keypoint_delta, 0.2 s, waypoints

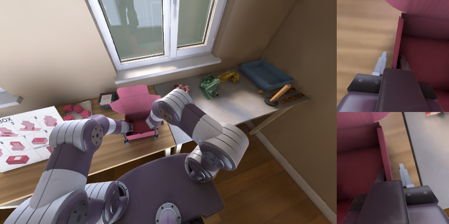R -79 700 409, -1 89 46, 97 -10 21, 36. L -289 699 366, -19 88 43, 97 12 20, 36. Base. Camera 1510, 0 81 59, 100 0 0

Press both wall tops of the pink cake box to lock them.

R490494497509497507500496504 L507494502497499500497498500 B500500500
